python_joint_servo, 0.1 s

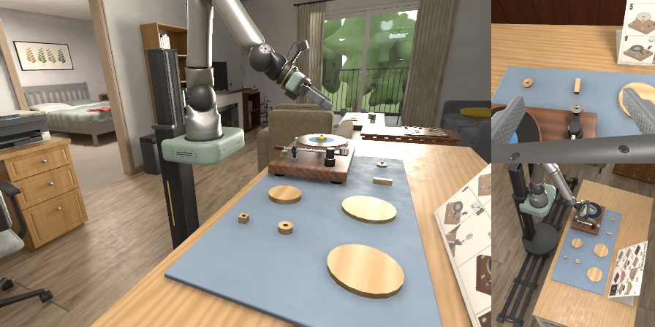R joints 36 7 13 132 107 27 48, 542 -107 246, 81 15 -57, 18 -98 0, 110. Torso joints 527. Base. Camera 668 -894 343, -42 84 -33, 90 43 -4
arm.servo_j([0.634, 0.128, 0.235, 2.299, 1.874, 0.475, 0.846])
arm.gripper.move(0.110)
torso.move(0.527)
base.move(0.000, 0.000, 0.000)

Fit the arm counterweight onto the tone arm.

finish()
